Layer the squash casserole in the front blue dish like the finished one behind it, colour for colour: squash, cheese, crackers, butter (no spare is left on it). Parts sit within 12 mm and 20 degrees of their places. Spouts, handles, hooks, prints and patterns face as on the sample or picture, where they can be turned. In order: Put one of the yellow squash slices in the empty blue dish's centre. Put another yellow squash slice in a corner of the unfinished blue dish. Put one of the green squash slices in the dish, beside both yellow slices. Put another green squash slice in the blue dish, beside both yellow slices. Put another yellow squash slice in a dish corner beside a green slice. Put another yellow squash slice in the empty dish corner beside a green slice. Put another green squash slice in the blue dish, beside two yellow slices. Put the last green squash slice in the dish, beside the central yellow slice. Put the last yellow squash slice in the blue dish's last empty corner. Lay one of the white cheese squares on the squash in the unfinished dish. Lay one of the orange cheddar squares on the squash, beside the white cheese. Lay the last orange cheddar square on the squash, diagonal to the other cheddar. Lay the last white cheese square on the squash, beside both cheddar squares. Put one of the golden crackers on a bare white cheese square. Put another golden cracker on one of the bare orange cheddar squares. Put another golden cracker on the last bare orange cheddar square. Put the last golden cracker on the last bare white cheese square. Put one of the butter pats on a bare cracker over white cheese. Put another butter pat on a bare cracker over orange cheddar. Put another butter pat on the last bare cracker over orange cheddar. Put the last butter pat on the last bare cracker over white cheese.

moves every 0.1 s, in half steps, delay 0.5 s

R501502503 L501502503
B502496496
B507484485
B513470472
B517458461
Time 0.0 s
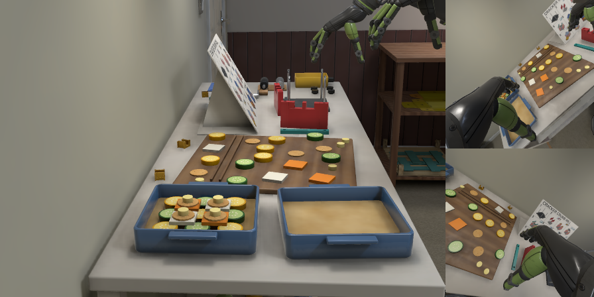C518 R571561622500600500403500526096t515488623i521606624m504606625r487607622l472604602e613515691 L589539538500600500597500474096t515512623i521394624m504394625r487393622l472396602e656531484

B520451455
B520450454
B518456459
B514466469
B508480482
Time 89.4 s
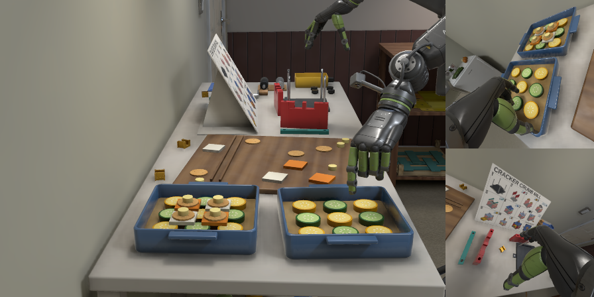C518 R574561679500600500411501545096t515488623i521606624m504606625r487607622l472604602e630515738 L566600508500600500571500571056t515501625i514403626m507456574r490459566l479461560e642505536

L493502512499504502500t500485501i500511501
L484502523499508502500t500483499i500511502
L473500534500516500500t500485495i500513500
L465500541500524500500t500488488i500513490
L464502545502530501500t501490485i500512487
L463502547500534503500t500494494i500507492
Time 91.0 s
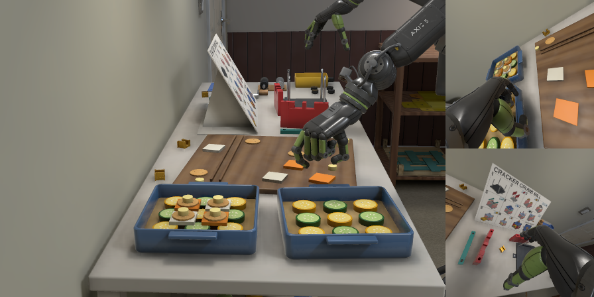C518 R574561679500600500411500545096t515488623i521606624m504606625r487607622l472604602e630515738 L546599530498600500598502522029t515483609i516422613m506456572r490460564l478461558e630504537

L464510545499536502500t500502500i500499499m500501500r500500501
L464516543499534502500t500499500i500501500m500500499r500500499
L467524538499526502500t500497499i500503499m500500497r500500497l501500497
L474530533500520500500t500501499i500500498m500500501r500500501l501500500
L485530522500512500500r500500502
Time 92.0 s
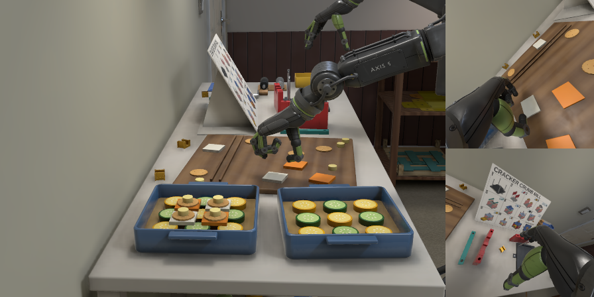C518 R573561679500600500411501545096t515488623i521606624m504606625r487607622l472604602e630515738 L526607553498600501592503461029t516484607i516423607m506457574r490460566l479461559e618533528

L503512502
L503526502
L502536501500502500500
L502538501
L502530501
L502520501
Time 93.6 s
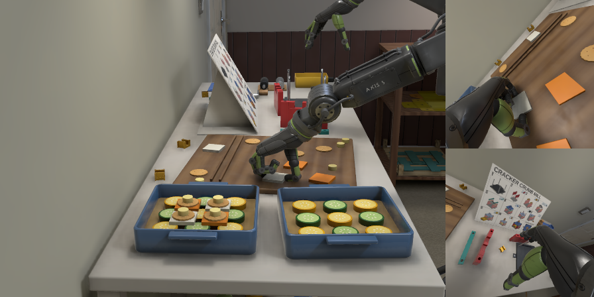C518 R574561679500600500411501545096t515488623i521606624m504606625r487607622l472604602e630515738 L526617553497600501592503461027t516482606i516424607m506457573r490460566l479461559e614537529

L502504501t501493499i501507498m500500497l500500498
L500498503m500500497r500499497l500499498
L500496503t501493499i500504499m500500497l500499498
L502494501t500494499i500505500m500499498
L503494502t500495499r499499499l500499499
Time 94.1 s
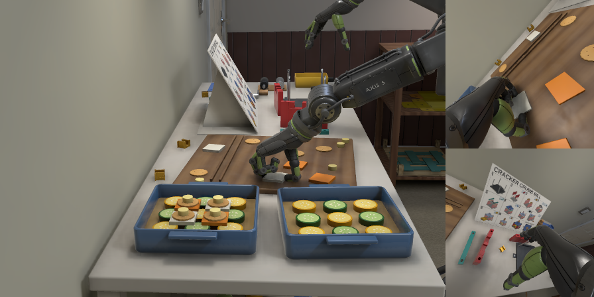C518 R574561679500600500411501545096t515488623i521606624m504606625r487607622l472604602e630515738 L526617553497600501592503461022t516479606i517429607m506457568r490460560l479460554e614537529

L503494502t501495499i501505499m500499499
L502496501t501497500i501503500r499499499
L502496501t500499501i500502501r500498499
L502492501t500500501m500500501
L502486501m500500502r500500501l500500501
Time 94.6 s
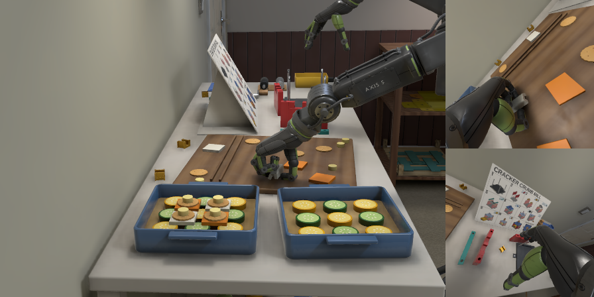C518 R573561679500600500411501545096t515488623i521606624m504606625r487607622l472604602e630515738 L526617553497600501592503461011t517472605i518435606m506456564r491459557l479459552e614537529

L502480501m500501503r500501503l501501502
L502472501t500499500i500501500m500501504r500501504l501501503
L502476501m500501504r500501504l501501503
Lt500500501m500500504r500501503l500501503
L502498501m500500504r500501503l500501503
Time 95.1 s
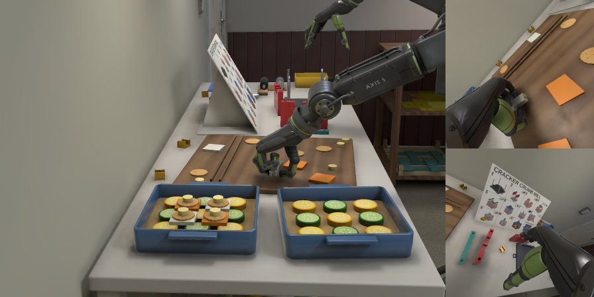C518 R574561679500600500411501545096t515488623i521606624m504606625r487607622l472604602e630515738 L526615553497600501592503461007t517469606i518438607m506455563r490457556l478458551e615536529

hold
Lm500500503r500500502
L503494500i500501500l501500501
L502482497m500500502r500500501
L506472479499498502500r500500501l500500501
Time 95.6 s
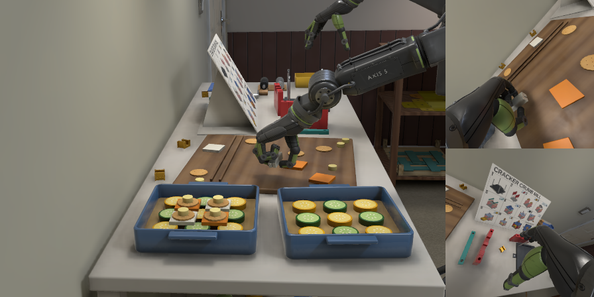C518 R574561679500600500411501545096t515488623i521606624m504606625r487607622l472604602e630515738 L526610553497600501592503461006t518468606i518438608m506457568r490459561l479460555e617534529

L514468450496494502500i500500499
L522474423493488502500
L526486406490484503500m500500501
L528496397488480503500
L529500396485478503500
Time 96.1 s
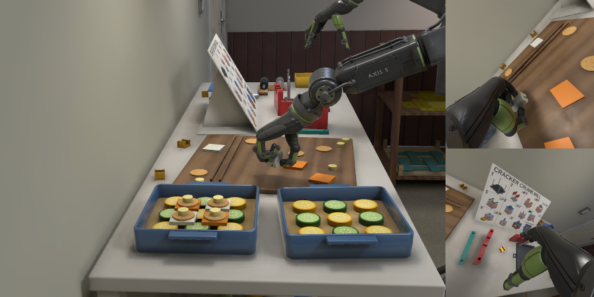C518 R574561679500600500411501545096t515488623i521606624m504606625r487607622l472604602e630515738 L526608553497600501592503461007t518469607i518438608m506457571r490459564l479461558e617534528

L529502396485478503500
L528502394485478503500
L526500396485478503500
L526500396485478503500
L527506402486480502500
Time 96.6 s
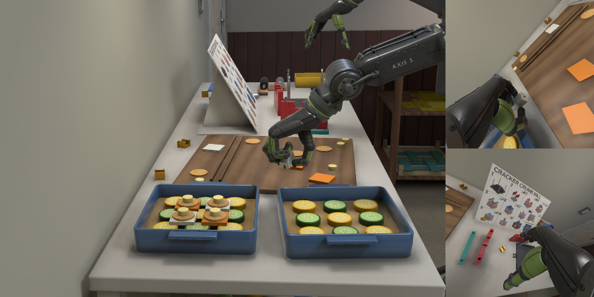C518 R574561679500600500411501545096t515488623i521606624m504606625r487607622l472604602e630515738 L532602528495600492597503474007t518469607i518437608m506457572r490459564l478461558e628528527

L525512410492486501500r500500501
L519522431494494501500
L511534457
L505538481
L502530494
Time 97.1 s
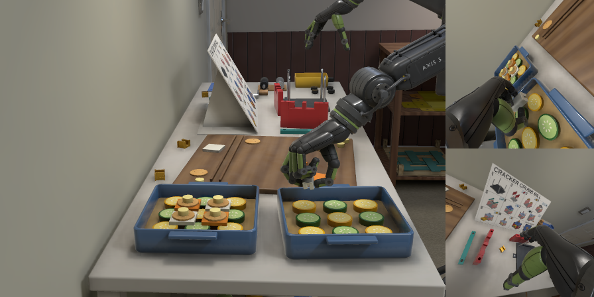C518 R574561679500600500411501545096t515488623i521606624m504606625r487607622l472604602e630515738 L539602501495598479600503492007t518469607i518437608m506457572r490459564l478461558e631527527

L502518501
hold
hold
hold
hold
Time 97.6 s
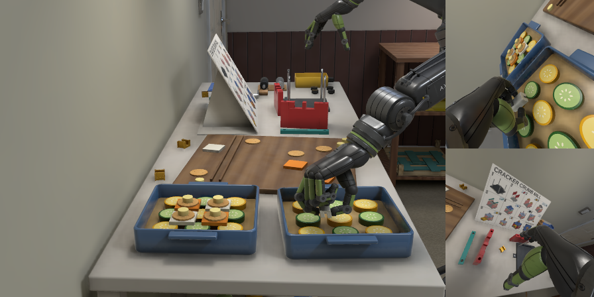C518 R574561679500600500411501545096t515488623i521606624m504606625r487607622l472604602e630515738 L543609485496597475600503498007t518469607i518437608m506457572r490459565l478461558e631535525

Li500501500
Lt500500499
Lt500501500i500499500
Lt500503500i500497499
Lt499505500i499495499
Lt499506500i499495499m500500501l500500501
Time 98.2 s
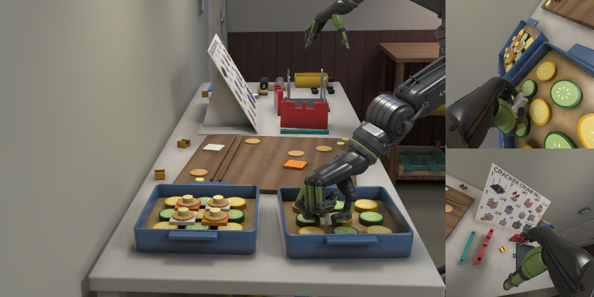C518 R574561679500600500411501545096t515488623i521606624m504606625r487607622l472604602e630515738 L543611485496597474600503498007t518469607i518436608m506457572r490459565l478461558e631536525

Lt499505500i499496500
Lm500500501
Lt500505499i500496500r500500501
hold
Lt499507499i499492499
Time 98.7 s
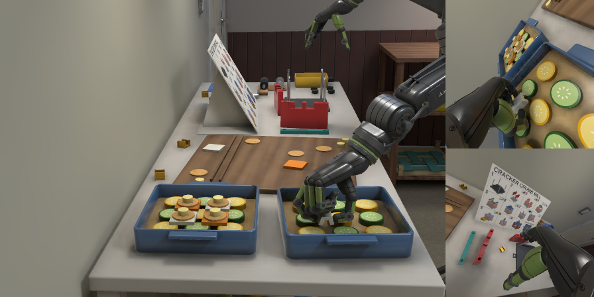C518 R574561679500600500411501545096t515488623i521606624m504606625r487607622l472604602e630515738 L543611485496597474600503498016t517475607i517431607m506457573r490459565l478461558e631536525

Lt498507499i499493499
Lt499506500
Lt500501500i500500501
Li500503501
L502498501t500498499
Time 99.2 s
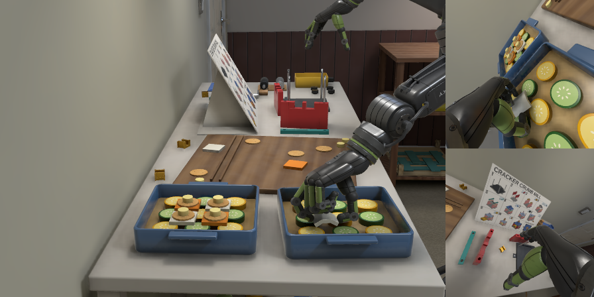C518 R574561679500600500411501545096t515488623i521606624m504606625r487607622l472604602e630515738 L543611485496597474600503498025t517481606i517425608m506457574r490459566l478461559e631536525

L502494501t500499500i500501500
L502486501
L502478507
L504470527
L507466549e511442512
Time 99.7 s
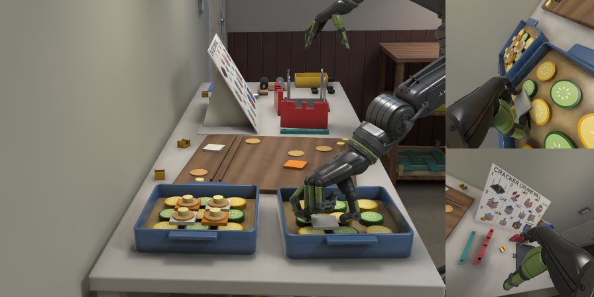C518 R574561679500600500411501545096t515488623i521606624m504606625r487607622l472604602e630515738 L543611485496597474600503498031t516485607i516421608m506457574r490459566l478461559e631536525

L511476573503504500500
L513488592506510499500
L514496598510516497500
L514498598512522497500
L513500600512526497500
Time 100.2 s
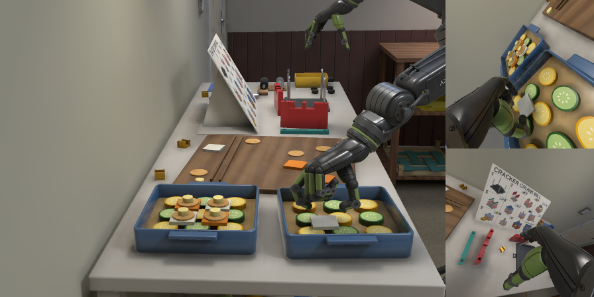C518 R574561679500600500411500545096t515488623i521606624m504606625r487607622l472604602e630515738 L544604490496596474600504499030t516484607i516422608m506457574r490459566l478461559e633528526

L514500598512526497500
L514500598514526496500
L513502597514526496500
L513506592514526496500
L513510584514526496500e498524493
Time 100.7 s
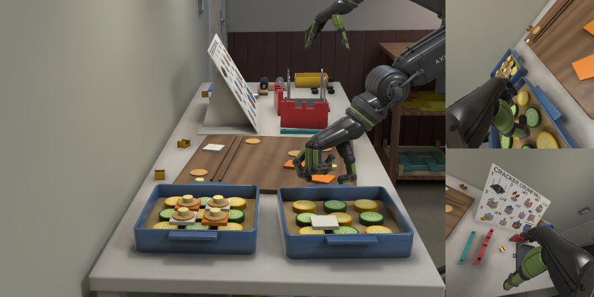C518 R574561679500600500411501545096t515488623i521606624m504606625r487607622l472604602e630515738 L547603513495598481599502485030t516484607i516422608m506457574r490459566l478461559e637521528

L509516569512524497500e495524493
L506520551511520499500
L504520531507512498500
L502518514
hold
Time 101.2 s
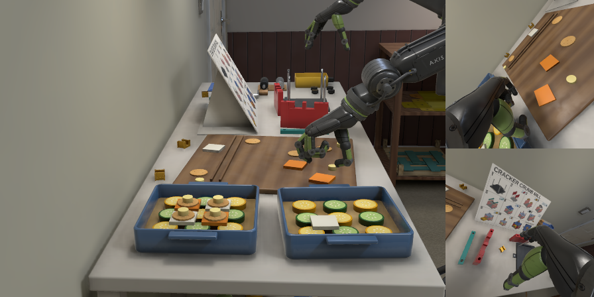C518 R574561679500600500411501545096t515488623i521606624m504606625r487607622l472604602e630515738 L551604542496600496591502459030t516484607i516422608m506457574r490459566l478461559e641525527

L503504502
hold
hold
L502514501
L503526502500502500500
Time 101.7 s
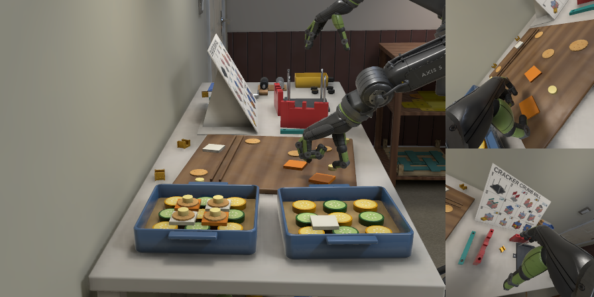C518 R574561679500600500411501545096t515488623i521606624m504606625r487607622l472604602e630516738 L551608550497600501587503450030t516484607i516422608m506457574r490459566l478461559e639529526

L503534502
L502538501
L502532501
L502520501
hold
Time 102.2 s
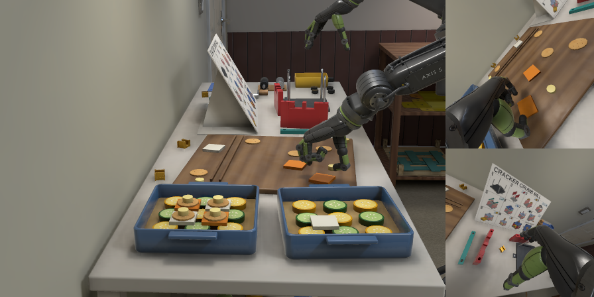C518 R574561679500600500411501545096t515488623i521606624m504606625r487607622l472604602e630516738 L552610550497600502587503450030t516484607i516422608m506457574r490459566l478461559e639529526

L502506501t500501500
hold
Lt501495500i502511500
Li501511500
Lt500497500i500500499
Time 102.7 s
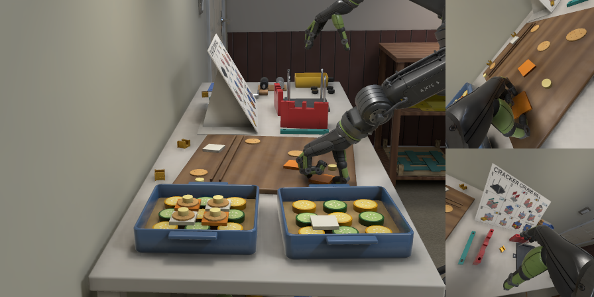C518 R574561679500600500411500545096t515488623i521606624m504606625r487607622l472604602e630516738 L552617550497600502586503449029t516484607i516422608m506457574r490459566l478461559e637533525

Lt500496499i500499498m500500499r500500499l501500499
Lt500494499i500502498m500500497r500500497l501500497
Lt501494499i501506498
Lt500494499i501507498m500500497r500500497
Li501507499m500500497r500500497l501500498
Lm500500497l501499498
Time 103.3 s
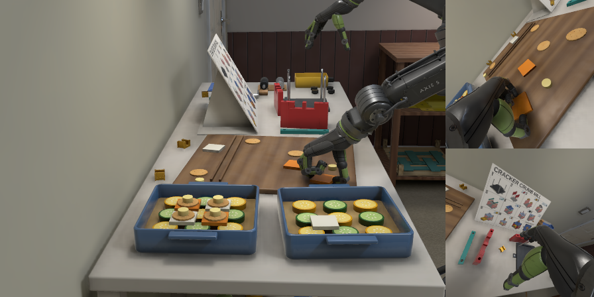C518 R574561679500600500411500545096t515488623i521606624m504606625r487607622l472604602e630516738 L552617550497600501586503449027t516483607i516425608m506457574r490459566l478461559e636533525

Lm500500497r500500497l500500498
Lt501494499m500500497r500500497l500500498
Lt501494499i500504499m500500497l500500498
L502500501m500500497r500499497l500499498
L502498501t501494499i501506499m500499498
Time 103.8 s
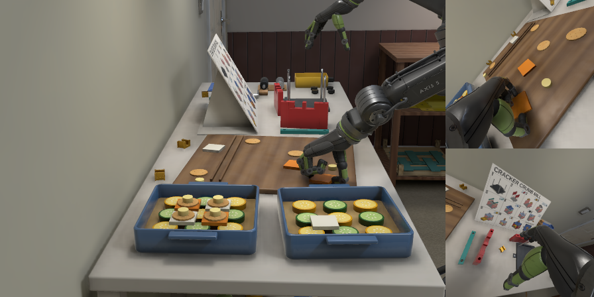C518 R574561679500600500411500545096t515488623i521606624m504606625r487607622l472604602e630516738 L552617550497600501586503449023t516480606i517427607m506457568r490460561l479460555e636533525

L502496501t501495499i501506499l500499499
L502494501t501495499m500499499r499499499l500499499
L502496501t500497500i500503500m500499499
L502496501t500499501i500501501r499499499
L502496501i500500501m500500501r500499500
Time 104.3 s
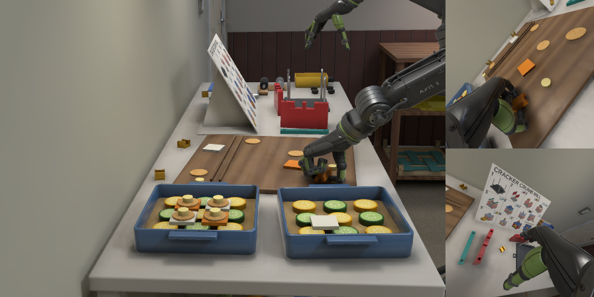C518 R574561679500600500411501545096t515488623i521606624m504606625r487607622l472604602e630516738 L552617550497600502586503449013t517473605i517433606m506457564r490459558l479460552e636533525

L502492501i500500501m500501502r500500501l501501501
L500486503m500501504r500500503l501501502
L500480503m500501504r500501503l501501503
L502474501m500500504r500501503l500501503
L502478501m500500504r500501503l500501503
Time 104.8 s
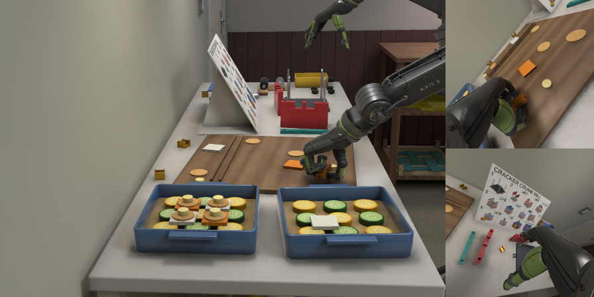C518 R574561679500600500411501545096t515488623i521606624m504606625r487607622l472604602e630516738 L552616550497600502586503449007t518468605i518438606m506455563r490458556l478458551e637532525

L502490501t500500501r500500503l500501503
Lm500500503
Lr500500502
Lm500500502l501500501
L500494500m500500502
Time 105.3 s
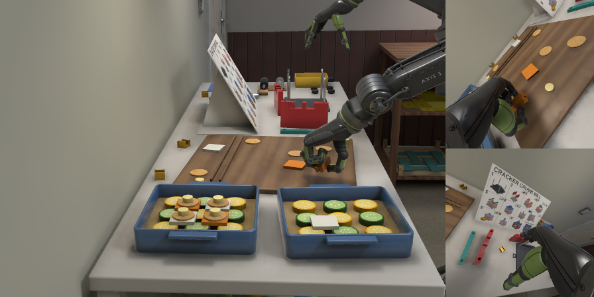C518 R574561679500600500411501545096t515488623i521606624m504606625r487607622l472604602e630516738 L552611550497600502586503449007t518469606i518437607m506456568r490459560l479460555e639530525

L500484497r500500501
L500474484499498502500l500500501
L495468465499494502500m500500501
L491472447493486502500
L489484433488478503500
